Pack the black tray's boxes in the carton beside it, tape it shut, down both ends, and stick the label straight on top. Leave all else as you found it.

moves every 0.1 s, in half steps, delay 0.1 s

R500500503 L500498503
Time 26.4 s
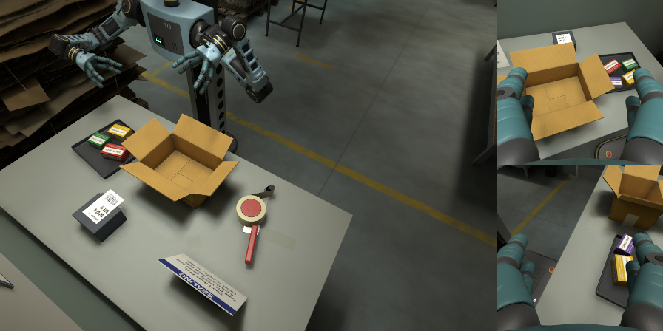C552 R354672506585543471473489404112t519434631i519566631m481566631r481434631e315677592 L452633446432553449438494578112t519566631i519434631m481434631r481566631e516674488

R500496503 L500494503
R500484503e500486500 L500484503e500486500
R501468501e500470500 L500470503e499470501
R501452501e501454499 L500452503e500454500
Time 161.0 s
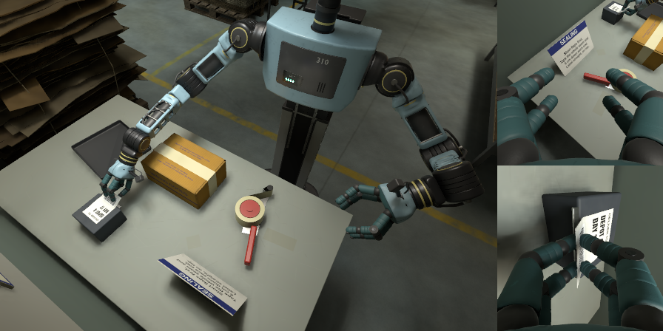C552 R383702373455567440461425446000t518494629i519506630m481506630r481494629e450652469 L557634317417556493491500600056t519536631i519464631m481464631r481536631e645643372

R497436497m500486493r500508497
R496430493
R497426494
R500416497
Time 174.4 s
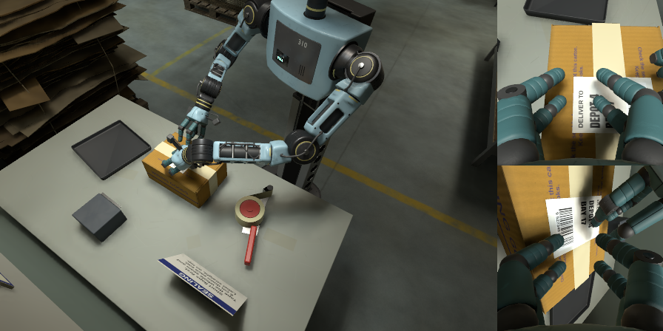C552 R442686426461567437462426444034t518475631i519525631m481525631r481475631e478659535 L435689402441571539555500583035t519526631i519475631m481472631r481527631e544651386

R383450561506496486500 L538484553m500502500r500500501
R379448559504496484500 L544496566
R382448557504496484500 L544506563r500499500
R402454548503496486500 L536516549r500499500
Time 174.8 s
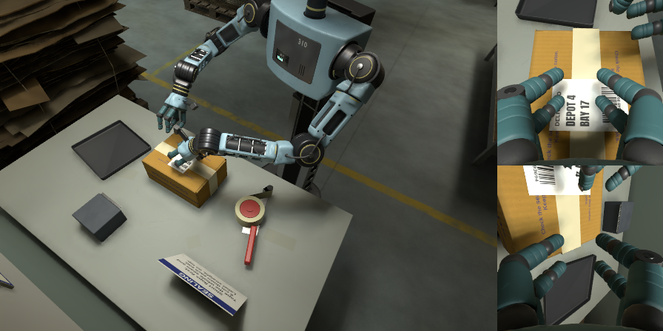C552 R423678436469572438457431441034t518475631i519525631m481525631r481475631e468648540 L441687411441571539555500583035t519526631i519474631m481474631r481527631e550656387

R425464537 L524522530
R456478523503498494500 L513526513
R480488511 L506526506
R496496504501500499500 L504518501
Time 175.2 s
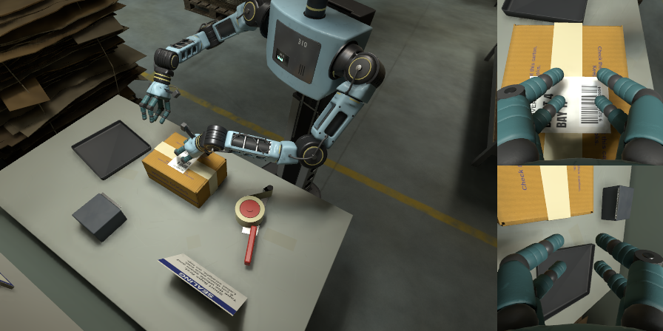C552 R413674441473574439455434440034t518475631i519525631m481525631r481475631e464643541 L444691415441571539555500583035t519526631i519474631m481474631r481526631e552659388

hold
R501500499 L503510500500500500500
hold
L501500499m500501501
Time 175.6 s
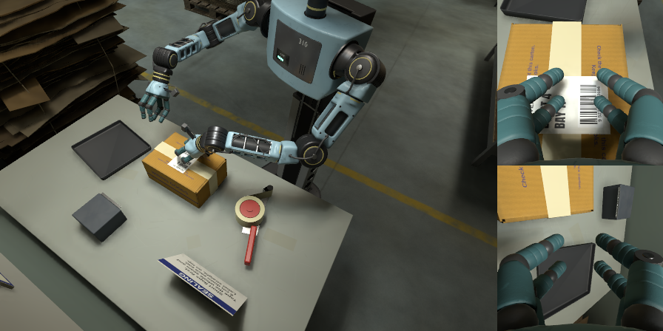C552 R413673441473575439455434440034t518475631i519525631m481525631r481475631e464643541 L444691415441570539555500583035t519526631i519474631m481473631r481525631e552659388

L503486500
L503466500m500501501r500501501
L507444496
L528426483e512486469
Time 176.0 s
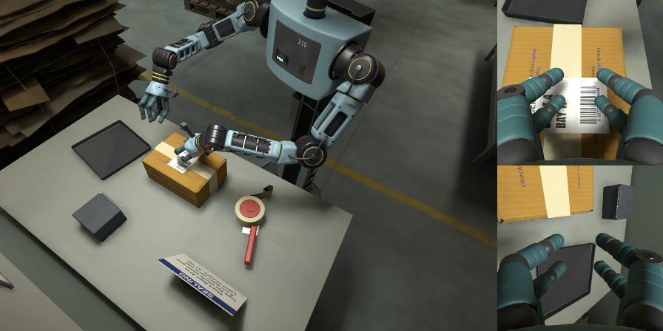C552 R412674441473575439455434440034t518475631i519525631m481525631r481475631e464643541 L444687415441571539555500583035t519526631i519474631m481474632r481526631e552658387

L551414467e530488454
L577414450
L594420439r500500499
L601426435
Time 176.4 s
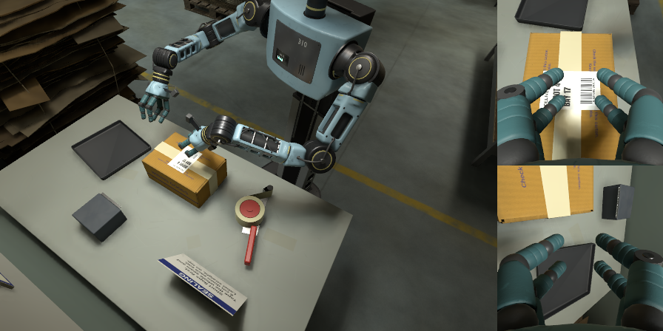C552 R413674441473575439455434440034t518475631i519525631m481525631r481475631e464643541 L454673408441571539555500584035t519526631i519474631m481474632r481526632e560657379

L601430435
L587442446
L568454458
L541472474
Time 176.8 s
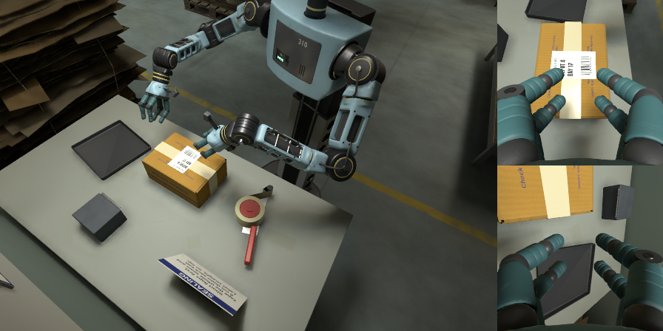C552 R413673441473575439455434440034t518475631i519525631m481525631r481475631e464643541 L468663399441570539555500583035t519526631i519474631m481474632r481526631e571655372

L523486486
hold
hold
hold
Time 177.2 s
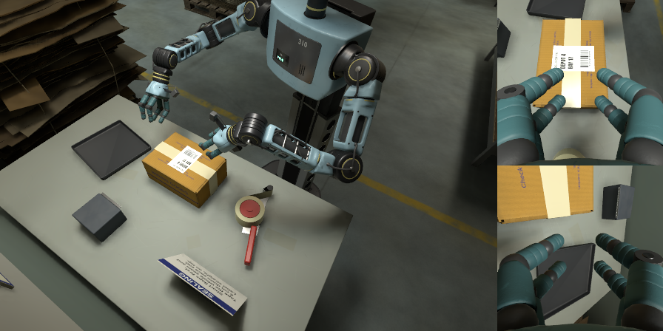C552 R413674441473575439455434440034t518475631i519525631m481525631r481475631e464643541 L471662397441571539555500583035t519526631i519474631m481474632r481526631e573655371

hold
hold
R504498501
R506498503
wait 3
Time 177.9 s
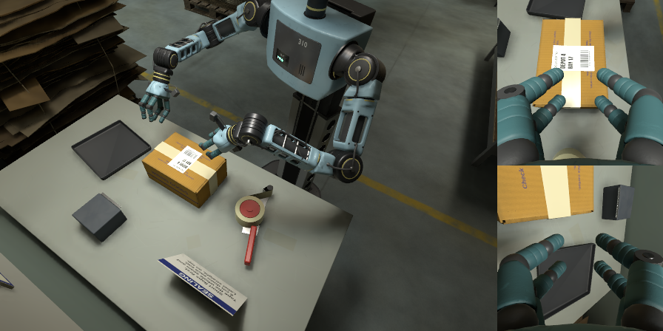C552 R413673441473575439455434440034t518475631i519525631m481525631r481475631e464643541 L471662397441571539555500583035t519526631i519474631m481474632r481526631e573655371

hold
hold
hold
hold
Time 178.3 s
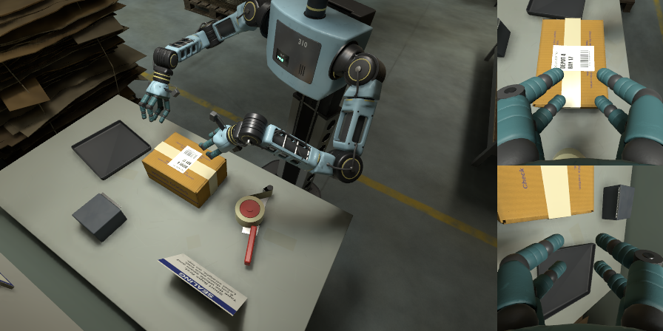C552 R413673441473575439455434440034t518475631i519525631m481525631r481475631e464643541 L471662397441571539555500583035t519526631i519474631m481474632r481526631e573655371

hold
hold
hold
hold
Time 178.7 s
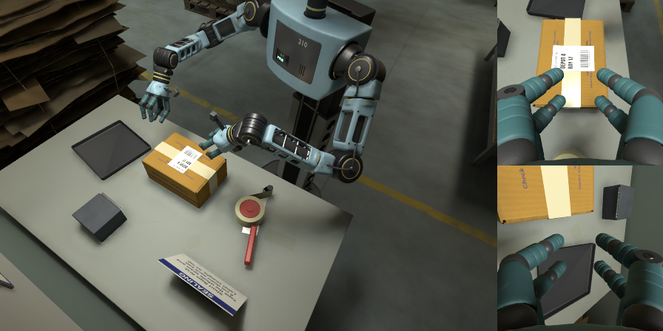C552 R413673441473575439455434440034t518475631i519525631m481525631r481475631e464643541 L471662397441571539555500583035t519526631i519474631m481474632r481526631e573655371

done
